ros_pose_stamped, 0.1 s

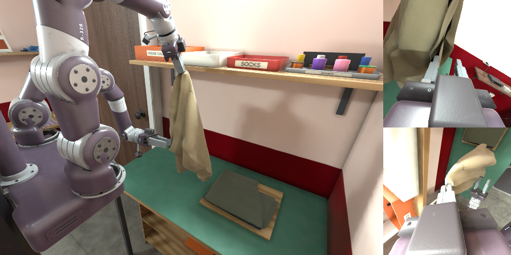R 474 -150 617, 54 5 -84, -76 -40 -51, 3. L 402 -118 303, 17 -99 -2, -94 -17 29, 40. Base. Camera -112 -598 717, 75 50 -43, 56 -83 1
right_pose: {position: {x: 0.4741, y: -0.1499, z: 0.6174}, orientation: {x: -0.807, y: 0.517, z: -0.224, w: 0.174}}
right_gripper: {position: 0.0025}
left_pose: {position: {x: 0.4017, y: -0.1184, z: 0.3029}, orientation: {x: 0.609, y: -0.375, z: 0.463, w: 0.524}}
left_gripper: {position: 0.0400}
base: {forward: 0.0000, left: 0.0000, turn_left: 0.000}

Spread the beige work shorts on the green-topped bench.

right_pose: {position: {x: 0.4738, y: -0.1500, z: 0.6181}, orientation: {x: -0.808, y: 0.517, z: -0.225, w: 0.174}}
right_gripper: {position: 0.0002}
left_pose: {position: {x: 0.4016, y: -0.1184, z: 0.3030}, orientation: {x: 0.609, y: -0.375, z: 0.463, w: 0.524}}
base: {forward: 0.0001, left: 0.0000, turn_left: 0.000}
